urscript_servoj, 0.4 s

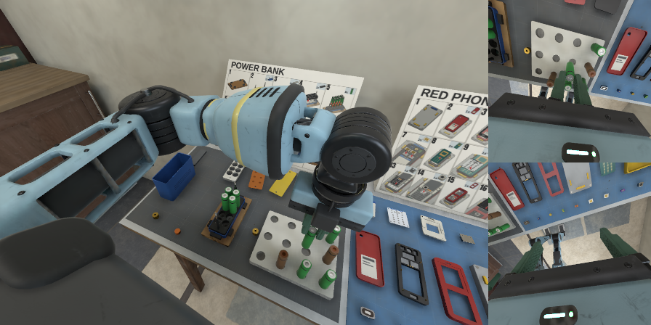R joints 137 70 -80 127 -69 107 -119, 371 -313 228, 0 0 -100, 0 -100 0, 110. L joints 118 16 -83 106 89 -98 94, 433 11 111, 1 1 -100, 7 -100 -1, 17. Torso joints 361. Base. Head 28 43. Camera 203 39 465, 64 34 -68, 47 -88 0
servoj([2.3964, 1.2193, -1.3885, 2.2215, -1.1967, 1.8661, -2.0711]) # right
rq_move(0) # right
servoj([2.0632, 0.2756, -1.4430, 1.8448, 1.5619, -1.7030, 1.6357]) # left
rq_move(216) # left
set_torso([0.361])
set_base([0.000, 0.000, 0.0000])
set_head([0.4899, 0.7517])

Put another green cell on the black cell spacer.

servoj([2.3997, 1.2184, -1.3862, 2.2200, -1.1938, 1.8689, -2.0705]) # right
servoj([2.1178, 0.4868, -1.3869, 1.9877, 1.6571, -1.7502, 1.5795]) # left
rq_move(234) # left
set_torso([0.360])
set_base([0.000, 0.000, 0.0001])
